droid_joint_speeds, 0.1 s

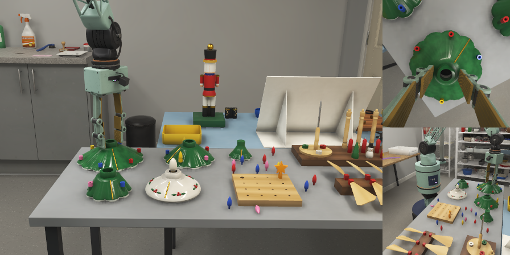R joints -21 38 108 -1 35 114, 715 265 80, 0 -1 -100, -100 4 0, 64. Torso joints 15. Base. Camera -134 -677 513, 78 55 -30, 58 -81 1

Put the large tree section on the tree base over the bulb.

[0.00, 0.01, 0.00, 0.00, 0.00, 0.00, 0.64, 0.000, 0.000, 0.000, 0.00]
